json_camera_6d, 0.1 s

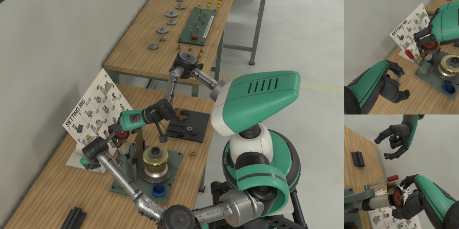R -191 70 1445, -39 36 84, -90 3 -43, 69, tips 15 5 124, 24 89 125, 7 88 125, -10 40 62, -22 39 55. L -241 187 1335, 29 66 69, 71 34 -62, 45, tips 15 -17 124, 23 -77 125, 6 -77 125, -10 -40 66, -21 -39 60. Base. Camera 1321, 1 -74 -67
{"right": {"position": [-0.191, 0.070, 1.445], "rotation": [0.185, 0.931, -0.315, -0.900, 0.032, -0.434], "gripper": 0.069, "thumb": [0.015, 0.005, 0.124], "index": [0.024, 0.089, 0.125], "middle": [0.007, 0.088, 0.125], "ring": [-0.010, 0.040, 0.062], "little": [-0.022, 0.039, 0.055]}, "left": {"position": [-0.241, 0.187, 1.335], "rotation": [0.648, -0.667, 0.367, 0.705, 0.344, -0.620], "gripper": 0.045, "thumb": [0.015, -0.017, 0.124], "index": [0.023, -0.077, 0.125], "middle": [0.006, -0.077, 0.125], "ring": [-0.010, -0.040, 0.066], "little": [-0.021, -0.039, 0.060]}, "base": [0.000, 0.000, 0.000]}

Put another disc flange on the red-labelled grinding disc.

{"right": {"position": [-0.191, 0.070, 1.445], "rotation": [0.185, 0.931, -0.315, -0.900, 0.032, -0.434], "gripper": 0.070, "thumb": [0.015, 0.004, 0.124], "index": [0.023, 0.089, 0.125], "middle": [0.007, 0.089, 0.125], "ring": [-0.011, 0.040, 0.064], "little": [-0.022, 0.039, 0.056]}, "left": {"position": [-0.241, 0.187, 1.335], "rotation": [0.648, -0.667, 0.368, 0.705, 0.344, -0.620], "gripper": 0.045, "thumb": [0.015, -0.017, 0.124], "index": [0.023, -0.077, 0.125], "middle": [0.006, -0.077, 0.125], "ring": [-0.010, -0.040, 0.066], "little": [-0.021, -0.039, 0.060]}, "base": [0.000, 0.000, 0.000]}
